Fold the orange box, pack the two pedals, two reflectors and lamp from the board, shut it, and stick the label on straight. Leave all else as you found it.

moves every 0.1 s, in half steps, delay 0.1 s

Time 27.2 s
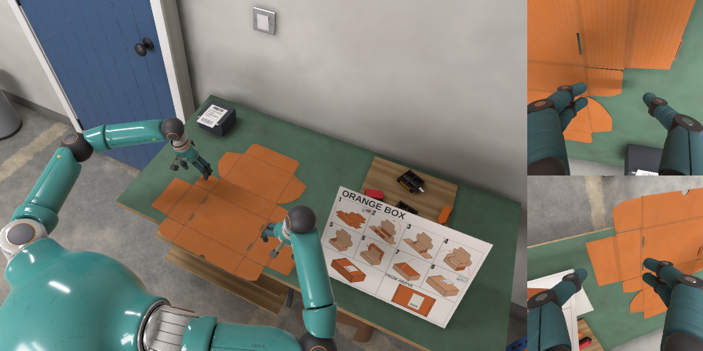C552 R515757387485596522420475554079t500451645i512547647m488547647e533734309 L442774468517598506414512549079t500549646i512453647m488453647e359723451

R483512557505496497500e502500549
R481510555505496497500e501496545
R482508553504496497500e501488543
R482508551503496495500e499488545
R483502546503496493500e498488541
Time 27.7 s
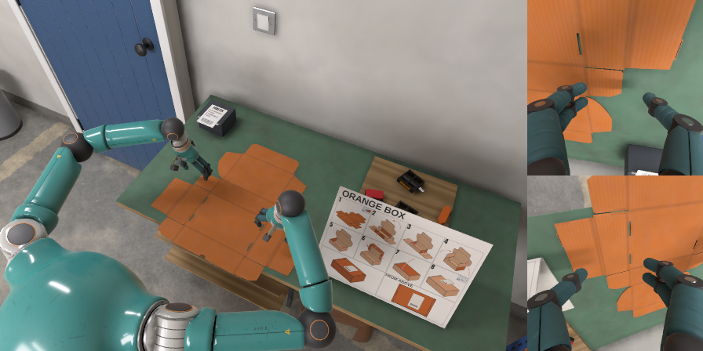C552 R511760402486596524418475551079t500451645i512547647m488547647e533732322 L442775468517598506414512549079t500549646i512453647m488453647e359723451

R482500542503496493500e497486537
R485502536503496493500e497486533
R488500531503498493500e497484525
R490498529503498493500e497480523
R491498524503498493500e496484521
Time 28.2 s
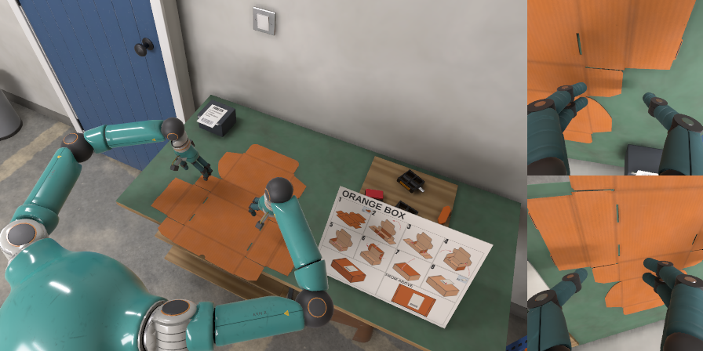C552 R507760413491596525415480548079t500451645i512547647m488547647e532728331 L442774468517598506414512549079t500549646i512453647m488453647e359723451

R492500520501498496500e497490517
R493500516502498498500e497492515
R496498511502498498500e498490509
R499498504502500498500
R500500502
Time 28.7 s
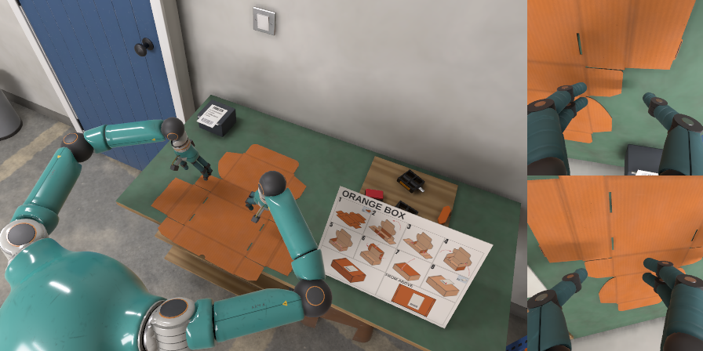C552 R505760417495596526413482546079t500451645i512547647m488547647e532726334 L442774468517598506414512549079t500549646i512453647m488453647e359723451

hold
R500500500
hold
R502502500
R519520512496500499500 L500500498
R538546527491500498500 L499502494
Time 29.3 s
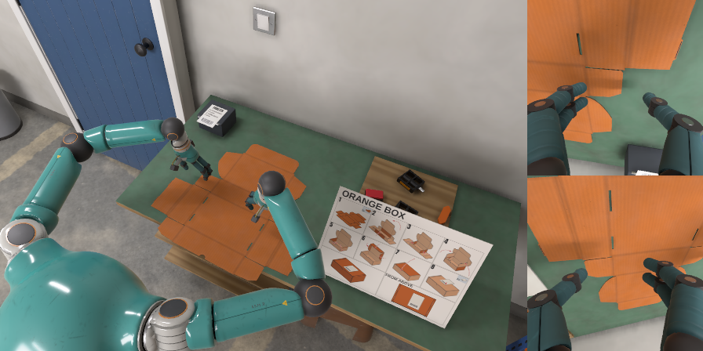C552 R507762418495597526413483547079t500451645i512547647m488547647e531726335 L442774468517598506414512549079t500549646i512453647m488453647e359723451

R550562535487498498500 L499502494
R552564536487498498500 L499504494
R536566525 L499526496
R515570511 L500554500
R502560500 L500560500
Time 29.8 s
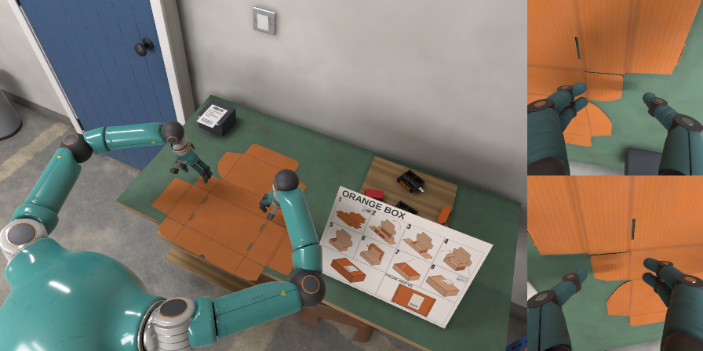C552 R517779425496598518413488547079t500451645i512547647m488547647e530734342 L442780466517598506414512549079t500549646i512452647m488452647e358726451

R495544495 L495546495
R481524486 L482524483
R464510475 L462508475502498500500
R449508480 L446508476
R437506492498498502500 L436508485498496500500t500501500
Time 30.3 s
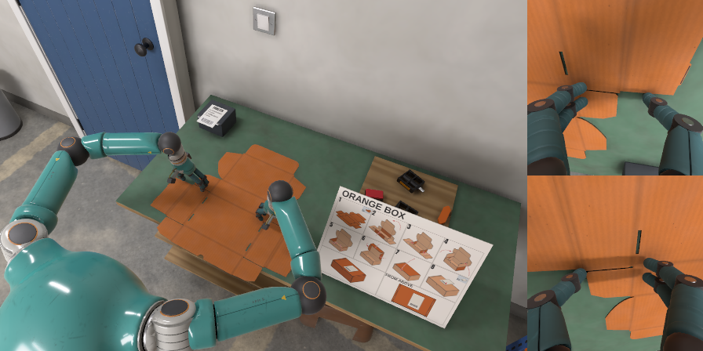C552 R511785421497598518412489547081t500449645i512547647m488547647e530736339 L435786462517598508414511549078t500548646i512452647m488452647e351728452

R433506499498496502500 L429508494e433492499
R431506502 L428508496t500503500e428490496
R431506502501498504500t500505501 L429508494498496498500
R431506502501496504500 L429508494t500505500
R431506502t500507501 L428508496
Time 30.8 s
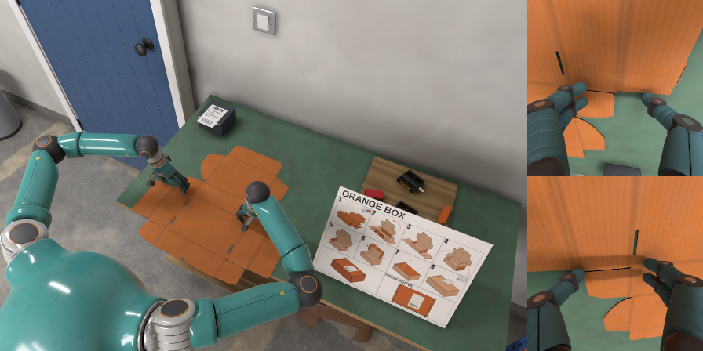C552 R494785421497598518411489544084t500447645i512547647m488547647e528739345 L417786461517598508412512547077t500546646i512452647m488452647e333726451

R431506502 L428508496496498501500t500506500
R437506501t500508501 L436508497
R447506499e490504520 L449508498498498500500t500506500
R467506499t500508500 L467508499
hold
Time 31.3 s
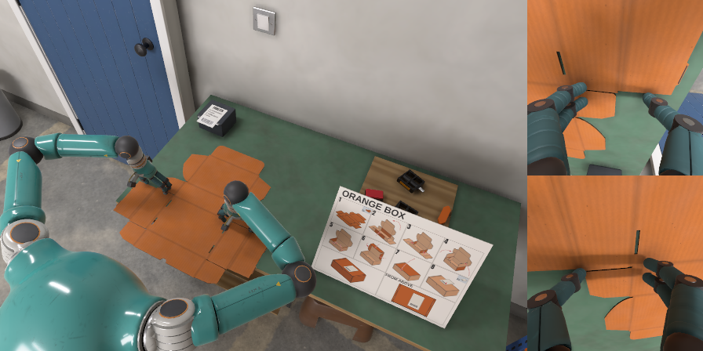C552 R480785422497598518411489544080t500450646i512547647m488547647e525740352 L403786460517598508412511546079t500549645i512452647m488452647e320724447

Rt500507500
R496506501
Rt500505500
R496500501 L498500500
R496488501e497498496 L498488500e495502497
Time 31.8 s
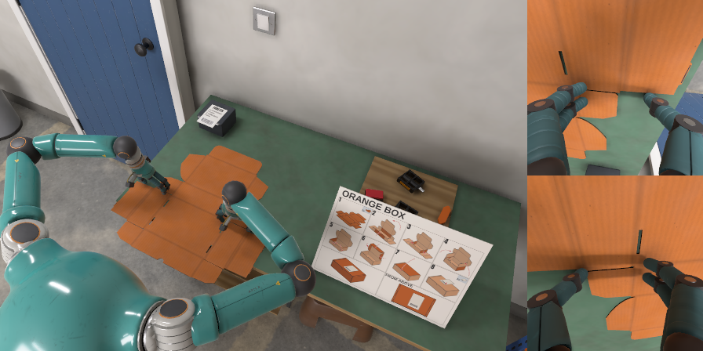C552 R480785421496598517411489544077t500453645i512547647m488547647e525740352 L403786460516598508412511546081t500551645i512452647m488452647e320724447

R498470502e495486497 L498472502e493496495
R500454502502500500500t500499500e493472497 L500456502t500498500e497484495
R500448500t500496500e493466497 L500446500500500498500t500497500e499476494
R500442500t500495500e493458497 L500442502502500498500t500497500e499468494
R500450500e495458495 L500452500t500498500e501468494
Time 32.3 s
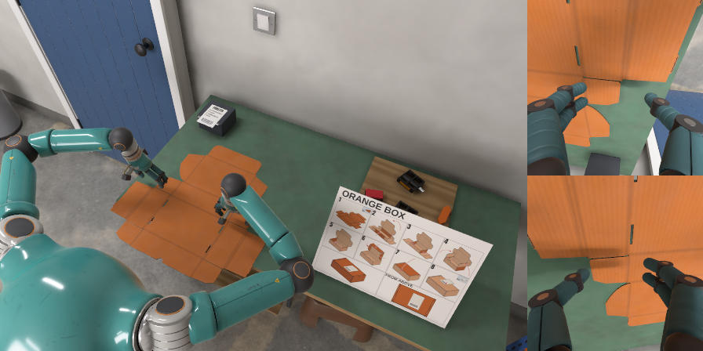C552 R480773422496598518411488544077t500453645i512547647m488547647e523732351 L403773460518598508412512546081t500550645i512452647m488452647e319719446

R500452500e493458495 L500452500e503466493
R500452500502500500500e493456493 L500452500e502462491
R500450500e493452493 L500452500e502458491
R500456500e493454493 L500456500e502460491
R500460500e491456494 L500458500502500500500e502464489
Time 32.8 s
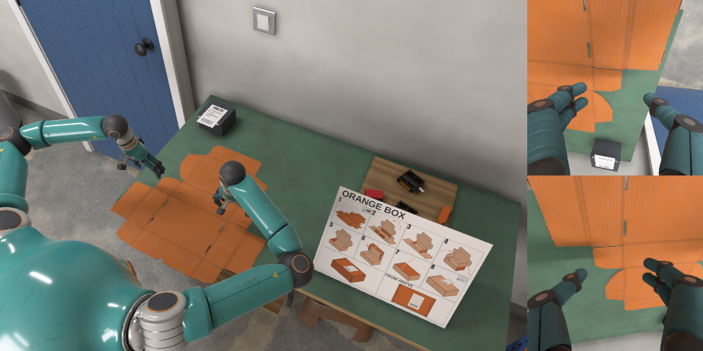C552 R480759422496598519411488543079t500451645i512547647m488547647e521720350 L403760460518598508412512546080t500550645i512452647m488452647e319708444

R500458500e490454492 L500458500e502462487
R500458500e488452490 L500458500e501460485
R500460500e485454489 L500460498e503462485
R500462500e483454487 L498462498e505464483
R500470498e481456486 L498470498498500500500e506466480
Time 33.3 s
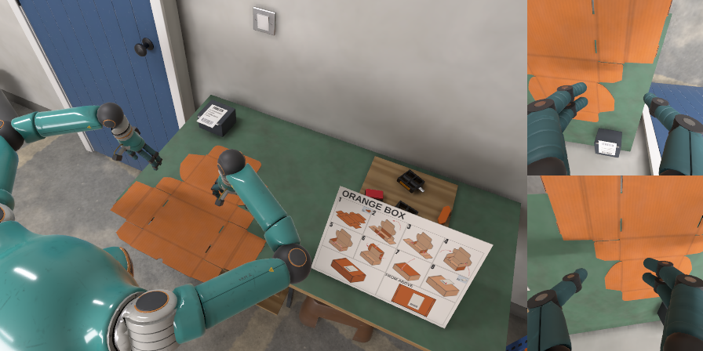C552 R480748422496598519411488544079t500451645i512547647m488547647e518707347 L403749460518598509412512546080t500550645i512452647m488452647e320698440

R498484498498500500500e478464484 L500486498e508472478
R498502498496500503500e484484491 L500504498496500503500e507492484
R500512500 L500512498e505508495
hold
L500492502
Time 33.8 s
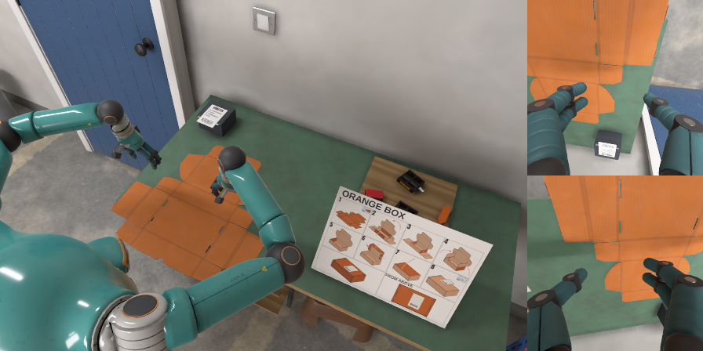C552 R480748422495598517411488544079t500451645i512547647m488547647e515704345 L403749460517598506412512546080t500549645i512452647m488452647e321697437

R500490500
Li500501500m500501500
R474516491503484495500 L507512513496498480500t500491500i500509500m500509500
R432546477507460486500 L515534534488498449500t500488500i500512500m500512500
R399568467511446482500 L518548547481498428500i500512500m500512500
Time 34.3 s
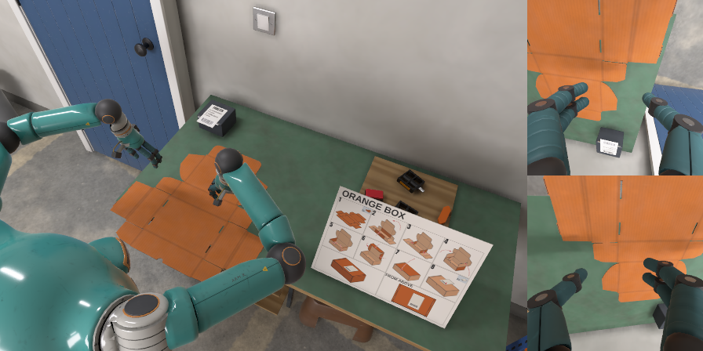C552 R473752419497598519405491531079t500451645i512547647m488547647e514706345 L405752462533595502415528544067t500543646i512459647m488459647e316700435

R391572465512442481500 L521550551482496422500t500490500i500511500m500511500
R394572469511440482500 L523554552482494420500t500496500i500505500m500505500
R395570474511438482500 L527562552482494422500t500495500i500504500m500504500
R390568492510438480500 L523578542487494435500i500503499m500503499
R387564509510440478500 L519598525493496456500t500489498i500509498m500509498
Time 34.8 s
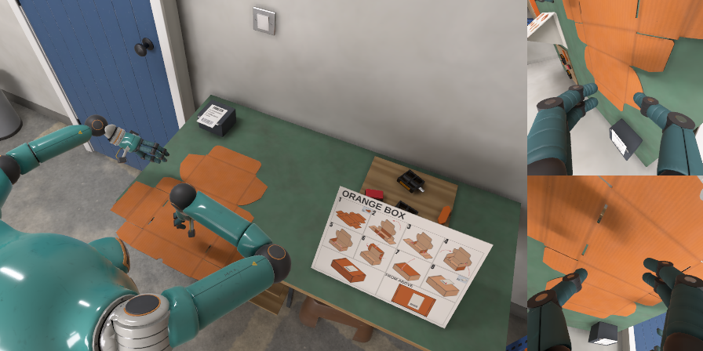C552 R444772413502596529403509475079t500451645i512547647m488547647e504717353 L413766475585553491452582531048t500534646i512469647m488469647e315728424

R415552513509454482500 L514582507497498476500t500496499i500503499m500503499
R461540508505478493500 L508540500498498490500t500500501i500499500m500499500
R494532501502494500500 Lt500504501i500496501m500496501
R502532500500498500500e497508495
R500524500e498504498 L513500493
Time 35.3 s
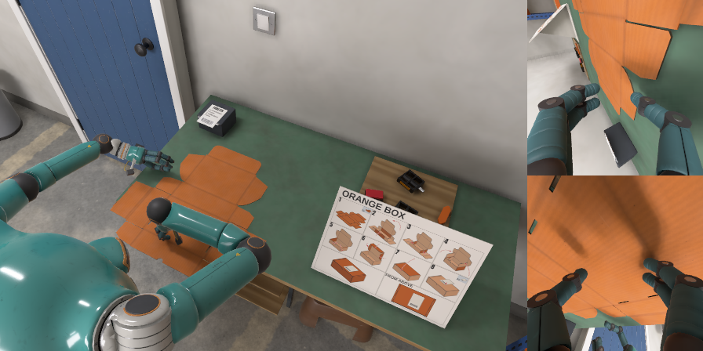C552 R433783415503594533412518456079t500451645i512547646m488548647e496723359 L415777476590543492461587529044t500531646i512470646m488470646e321736421

L531500483
L548500476
L552496475
Ri500502500 L550498476
L548500476
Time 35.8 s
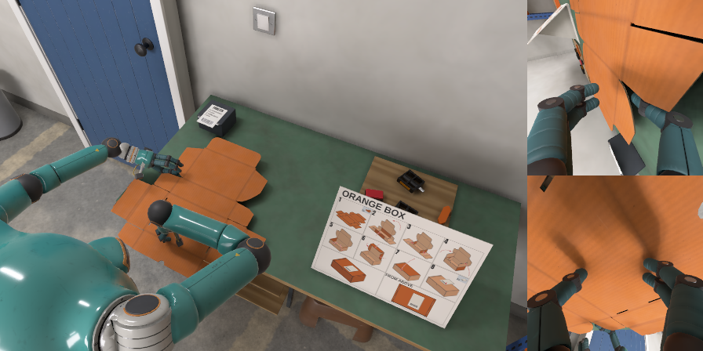C552 R433784415503594533412518456079t500451645i512547646m488548647e496723358 L426777470590543492461587529045t500532645i512470646m488470646e325737421

L537498482
L518498490
Lt500499500
hold
Li500501500m500501500
R502500502495500505500 L500498498511506494500t500491500i500509500m500509500
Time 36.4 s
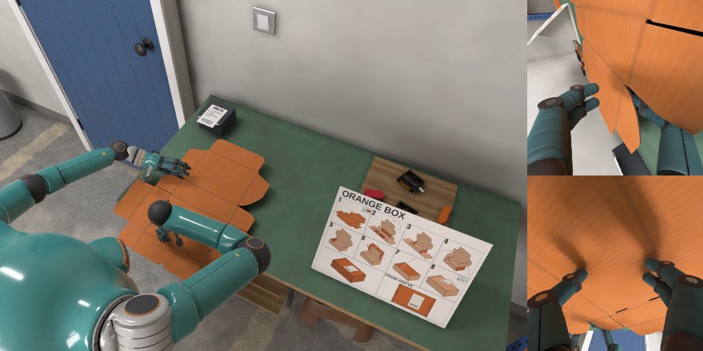C552 R433785415503594533412518456080t500451645i512549646m488548647e496723358 L431777468590543491461587529045t500532645i512470646m488470646e327737421

R503500504487498515500i500499501 L497494495526514487500t500488500i500512500m500512500
R505502505484498522500i500499500 L494492493535518483500t500499500i500501500m500501500
R505502505484500524500 L494492489539522482500t500497498i500501499m500501499
R505504503488500521500 L493490485540524484500t500488495i500506497m500506497
R504506501493500518500 L491486484538526484500t500475489i500516494m500516494
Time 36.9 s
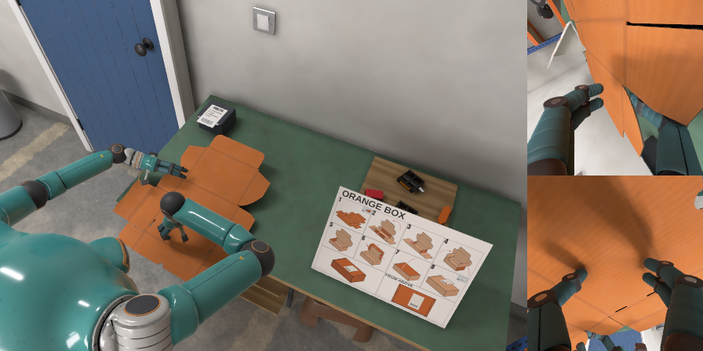C552 R434784416487597522411498454079t500451645i512548647m488548647e499722356 L430775466594533487481578560031t500526645i512477646m488477646e327742418

R502510500499500515500 L490484480538528484500t500476490i500515495m500515495e504510491
R502514500501500514500t500498501 L491482477538528486500t500477490i500515495m500515495e505508495
R502514500503500514500 L493482477536530489500t500484494i500511497m500511497
R502514500507500513500t500497501 L491482475535532491500t500490498i500507499m500506500
R502512500509500513500t500497501 L492482473537532492500t500492499i500505500m500504500
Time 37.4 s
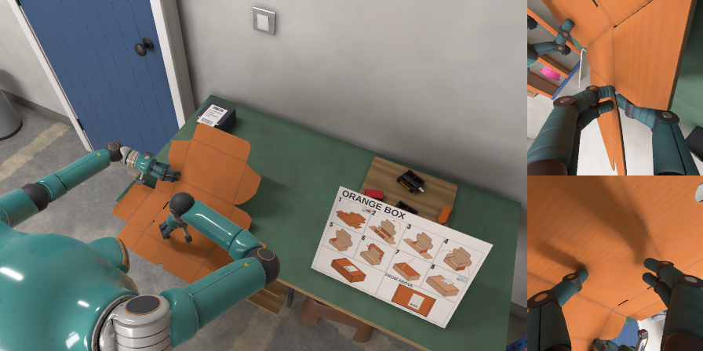C552 R434784416478594526411492455078t500453645i512548646m488548647e502724351 L426771460592528473508553584000t500508640i512493642m488493641e328742417

R500512500511500514500t500496501 L492484471539532492500t500495500i500501501m500502501
R500510498515500515500 L492488469539530492500t500498500i500497501m500498501
R502510498517500515500t500497501 L492490469539528492500t500501501i500495502m500496502
R502508498513500512500 L495492475529522494500t500503501i500493502m500494502
R500508500504500507500 L497496486t500502501i500497502m500497502
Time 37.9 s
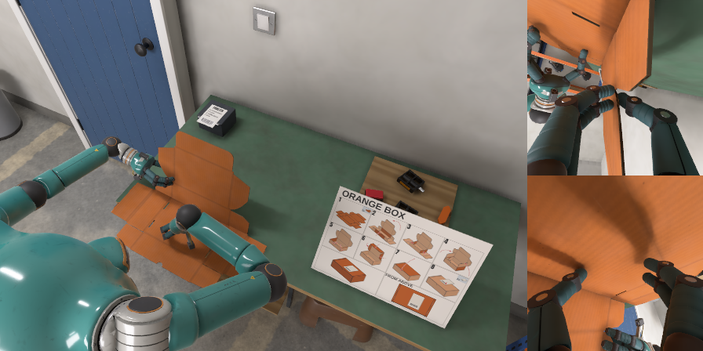C552 R434784415470587539412490454079t500451646i512548646m488548647e506728342 L423768453586533462533521592005t500512643i512489644m488490644e326741418

Lt500509503i500493503m500492503
Rt500497500 Lt500509503i500494502m500494502
Lt500508502
hold
hold
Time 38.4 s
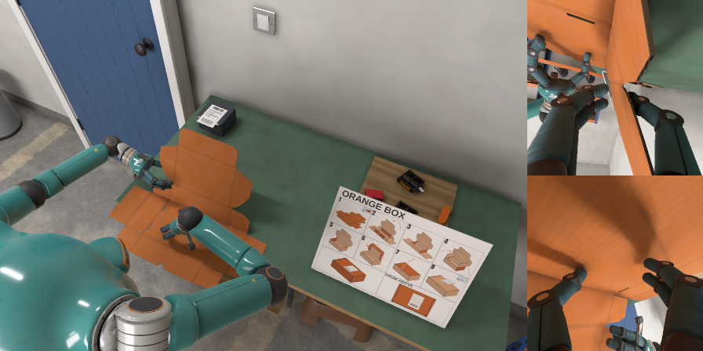C552 R434784415469587539412489454080t500451646i512548646m488548647e506728342 L423768453586533461534521592025t500524646i512482646m488483646e326741418

R502508500508504511500t500498499 L495500487517510492500i500505500m500505500
R502508500520508518500 L489500476534518485500t500497499i500505500
R502508498524508520500e513528442 L485502466541522481500t500497499
R502508498524508518500 L483504465543524483500i500505500m500505500
R500508498522508518500 L483508467542524485500i500505500m500505500
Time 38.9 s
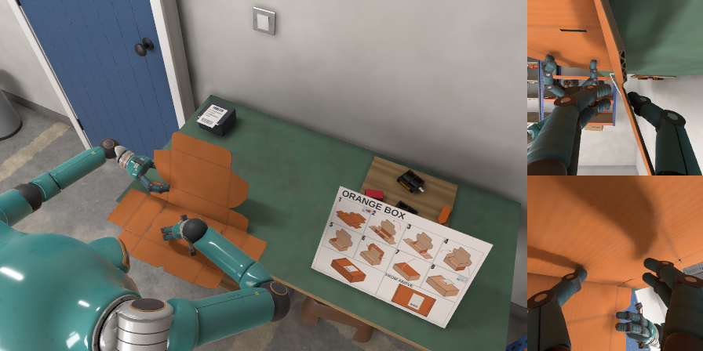C552 R434784416462575554411486457080t500451645i512548646m488548647e508734331 L420768447584534458548490587020t500525646i512487647m488488646e322743415

R500506498522508516500 L485510468542524485500i500505500m500505500
R500506498524510516500 L485516466542524487500i500505500m500505500
R500506498524510516500t500498501 L483522465543524489500i500505500m500505500
R498506498519510512500 L480534461544522493500t500492498i500504498m500503499
R498506500514508509500 L480546461540518494500t500478493i500510495m500509495e478520472
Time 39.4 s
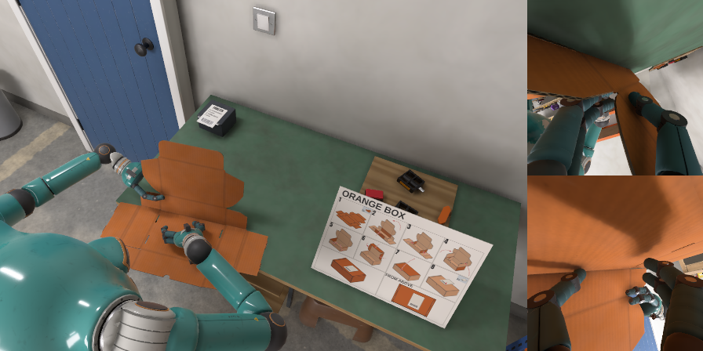C552 R434784416459557571409484461081t500450646i512548646m488548647e504744316 L415772438579542456561453564019t500529647i512492647m488494647e316745411

L487538474524512497500t500466486i500515491m500515491
R500504502503502504500 L492526489509506502500t500464484i500517491m500515491
Rt500501500 Lt500468486i500518491
Lm500504498
Li500519491m500501500
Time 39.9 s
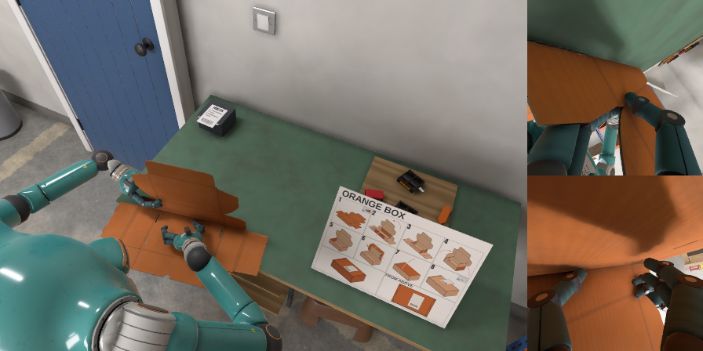C552 R434784416459553575409483462081t500450646i512548646m488548647e502747313 L414774433578544456562446556004t500522645i512493645m488509638e314747409

L493522507503500504500
hold
R498504502498500500500t500501500 L493524506
L490524492503494504500
Rt500501499 L487522478503488504500
L485522468501486504500
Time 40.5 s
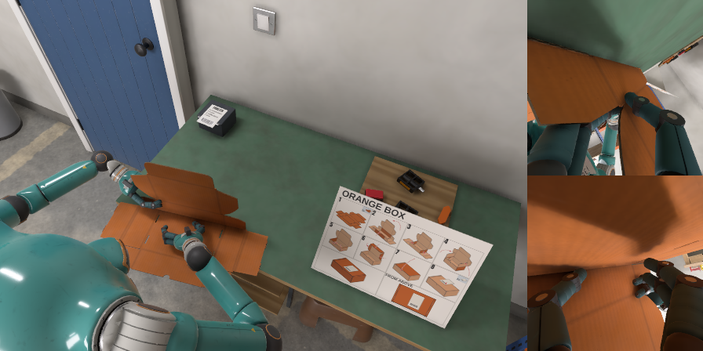C552 R434784416460553575409483462080t500451646i512548646m488548647e502747313 L414774431579544458561445557002t500521644i512495645m488508639e311748406

L487518466500486502500
Rt500501500 L487514466500484502500t500476489m500506497
L489508466500484502500m500511494
L490502461498486500500t500478490i500513494m500514492
Rt500499501 L492502463498486500500
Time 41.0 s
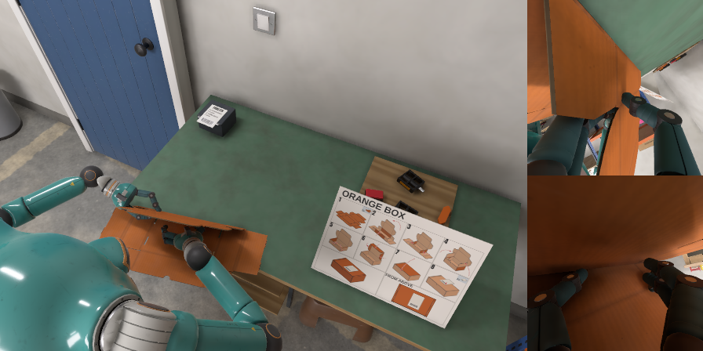C552 R434784416459553574409483462078t500452645i512548646m488548647e502747313 L411776422584546470553445565000t500516643i512498644m488503642e301750396

L497502476m500515491
Rt500497501
hold
Rt500495500
Lm500516490
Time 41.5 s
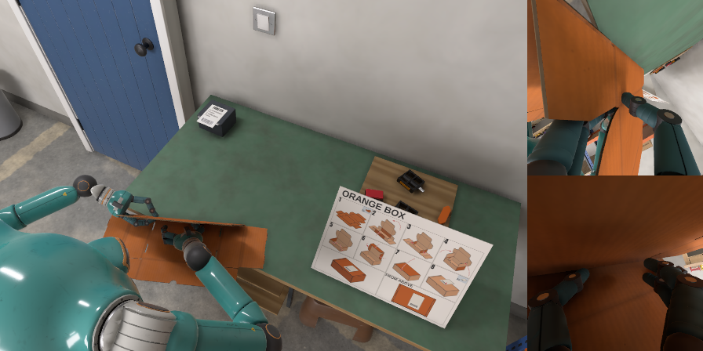C552 R434784416459553574409483463077t500454646i512548646m488548647e502747313 L411776418585545474549445568000t500516644i512498644m488503642e298750393

Rt500494500
Rt500494500
Rt500493500
Lt500479490m500517489
hold
Rt500493499
Rt500492499
hold
Lt500479491i500512494m500517488
Rt500492500
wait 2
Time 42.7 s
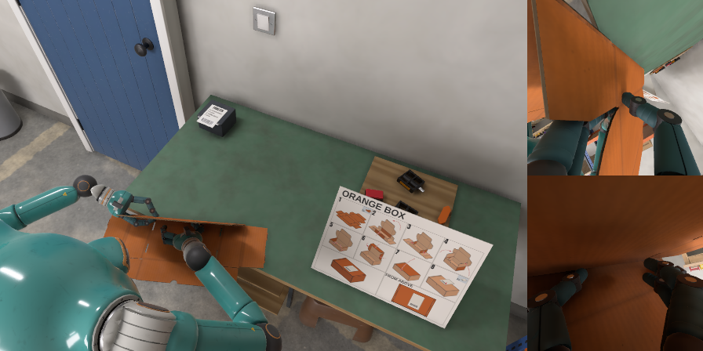C552 R433784416459553574409483462079t500451645i512548646m488548647e502747313 L411776418585545474549445568000t500517644i512498644m488503642e298750393

Lm500518487
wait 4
Lm500519486
Rt500493499
hold
hold
hold
R504504499498496498500e504496501 L500500502496500501500i500511495m500520485
R509506494493478497500e535458523 L503486516480492500500
R512508489489460494500t500493500e565408558 L506470531463484499500
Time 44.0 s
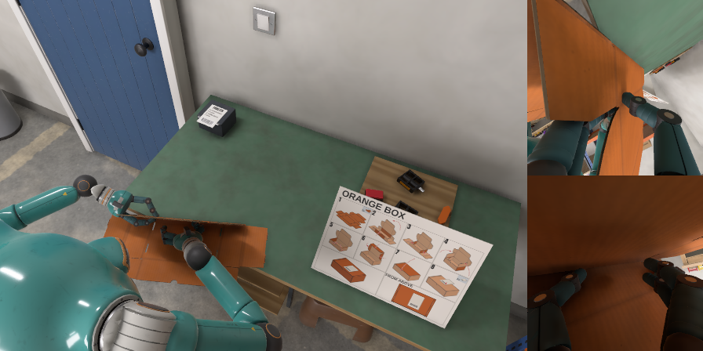C552 R433784415455554571412483456082t500449645i512548646m488548647e505744315 L411775419586544474548450572000t500517644i512498645m488503641e299750393

R515506493484466491500t500495500e557404568 L510466539453478499500
R510508498479482488500t500497500e529432561 L512472538451476500500t500480491i500514493
R504512499472490483500 L510478537451474500500
R500512498467492478500t500497500 L510478539453474501500
R500516498460494473500 L510484539458478502500
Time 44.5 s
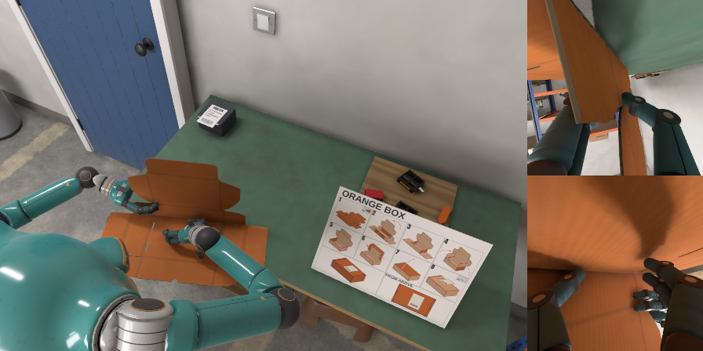C552 R435782415453571551419487443083t500448645i512548646m488548647e513726331 L414770429591535476529489595000t500516644i512497645m488505641e302750397

R499518496458494472500t500499501 L507488533464482503500t500479491i500514494m500520485
R502520491470498482500 L504490522480488502500
R504520489483500495500t500502501
Rt500503501
Rt500504501
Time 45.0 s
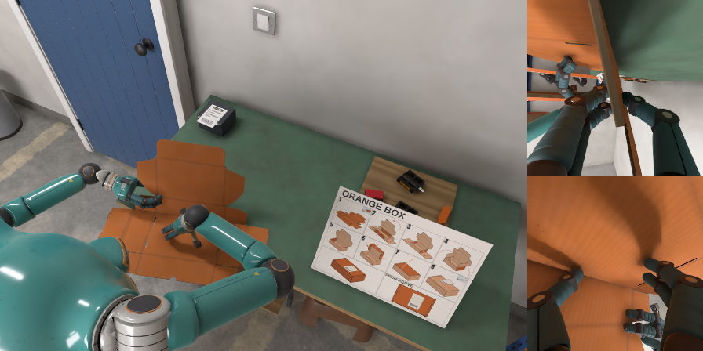C552 R435782416462585537419489442085t500446645i512548646m488548647e510720343 L415769433592533478521507598000t500516645i512498645m488505641e304750399

Rt500505501 L497492505
Rt500506501 L497492505502500498500t500483493i500509496m500516489
Rt500507501i500500501 L498492509500498498500t500494498i500503499m500506497
Rt500507501 L501490514t500501500i500499500m500499500
Rt500508501 L501490516500498498500t500502500i500498500m500498500
Ri500499500 L502498512498498500500t500503500i500497500m500497500
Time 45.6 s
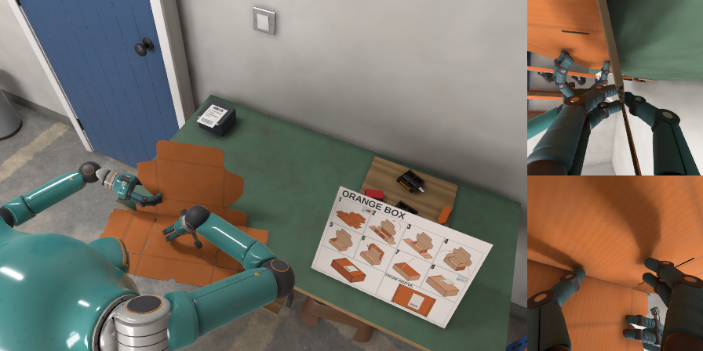C552 R435784415463586536419489443081t500450646i512549647m488548647e510721343 L415767435592532479520508598001t500518646i512496646m488503641e304749400

Rt500506500 L502504508496498503500t500504500i500497500m500496500
L501504506496498503500t500513499i500481500m500479503
L501502506496498501500t500514499i500479500m500477504
L501502506t500511500i500482501m500477504
L501502504498500500500t500504501m500486503
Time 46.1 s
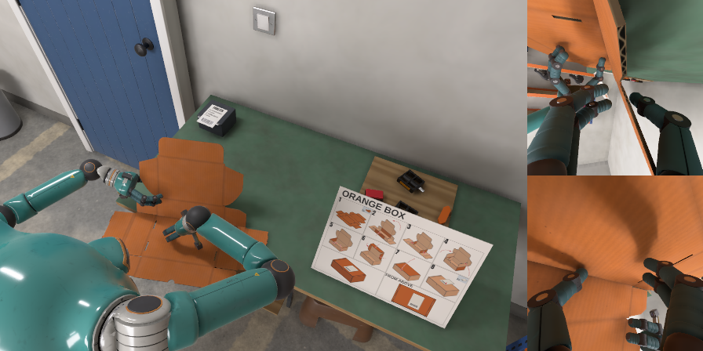C552 R435784415463586536419488443079t500452646i512548647m488548647e510721342 L416768437592532479518511598036t500532645i512477646m488482645e305749401

Lm500492502
Lm500496501
Rt500503500
L498500500500498500500t500495500i500505500m500505500
L498502500494494501500t500494500
L498502500488490500500t500494500i500506500
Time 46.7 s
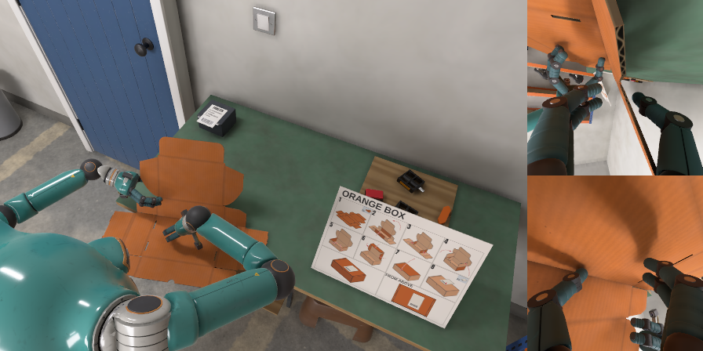C552 R435784415462586536419488443079t500452646i512548647m488548647e510721343 L416768438592532480517512598038t500531646i512476647m488476647e305749401

Rt500503500 L498502502488488500500t500494500i500506500m500505500
R497506495 L498502502488488500500t500494500i500506500m500505500
Rt500502500 L498504502486488501500t500494500i500506500m500505500
R497504496 L498504502485486499500t500494500i500506500m500505500
L498502502485486499500t500493500i500506500m500505500
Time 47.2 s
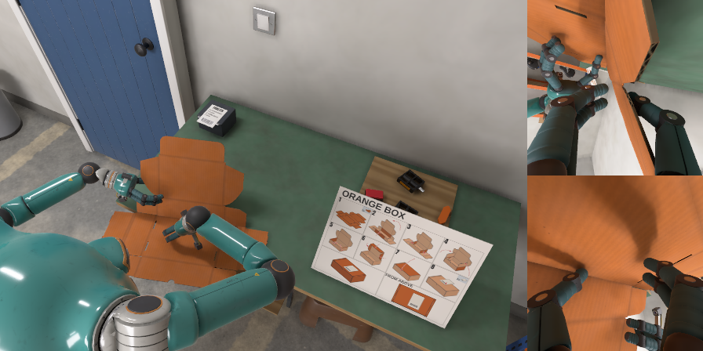C552 R435784415462586535419488443078t500452645i512548647m488548647e510721343 L415769438594531486506525597021t500522646i512484647m488483647e303750398

L498502500486488501500t500493500i500506500m500505500
L498502500486488501500t500499499i500506500m500505500
Rt500501501 L496504503486486501500i500506500m500506500
R498502498t500500501 L496504503486486501500i500506500m500506500e495506487
L499502504488488500500m500506500
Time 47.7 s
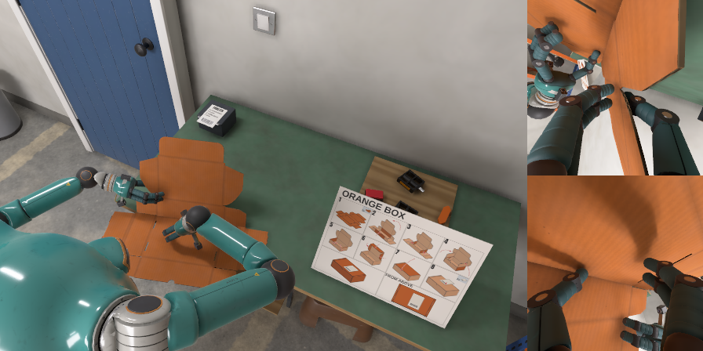C552 R435784414462586535419487443078t500452646i512548647m488548647e510721343 L415769439595530494494537593010t500518645i512492647m488491647e301750395

R501502506498504500500 L506502511494498499500t500496499i500503499m500502499
R503504516500508500500 L513502524498506498500t500487496i500508496m500508496
R506504529500514500500t500499500 L522500538498514500500t500496501i500501500m500502500
R509504535498520502500e489502515 L528500549500518500500t500497499i500505498m500503499
R510504541498522502500t500498499 L531500553500520500500t500488494i500514493m500509496
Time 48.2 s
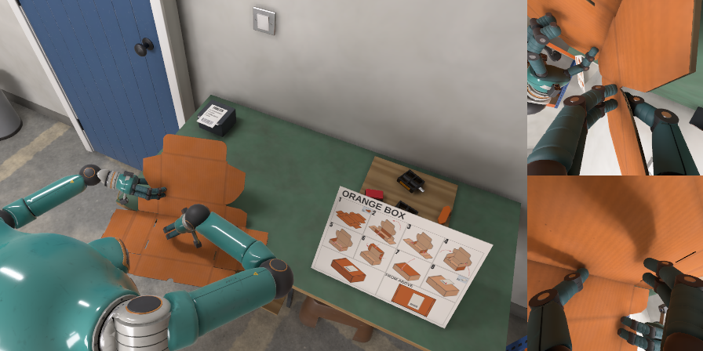C552 R436784419465586538414487450078t500453646i512548647m488548647e508721345 L418769445595530489498542591002t500515645i512495647m488497646e310750402

R510504541500520500500t500497499 L531500553500522500500t500478487i500521488m500517490
R510504539500520500500 L532500555500522502500t500477487i500521488m500517491
R510502539500520500500t500497500 L531500553500520502500i500522488
R508502531500518500500 L525500542500514502500
R505502524500512500500t500498500 L518500527500510500500t500477488i500521489
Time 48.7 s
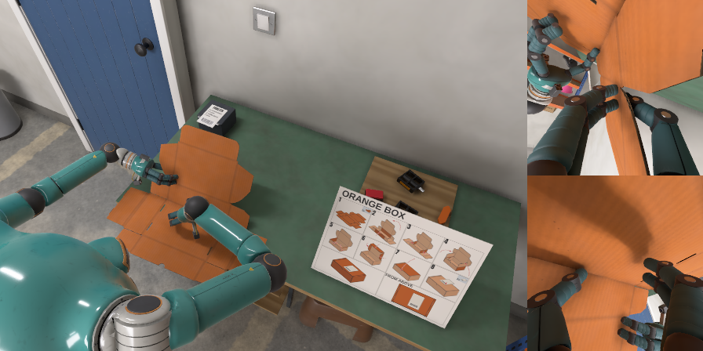C552 R439784429473586544407487467080t500451645i512548647m488548647e504723349 L426769459591529470516542590000t500513644i512498646m488500644e330742417

R502502512500506502500 L509502513
R501502504500502502500
hold
L500502500
Rt500500501 L500502500500500502500
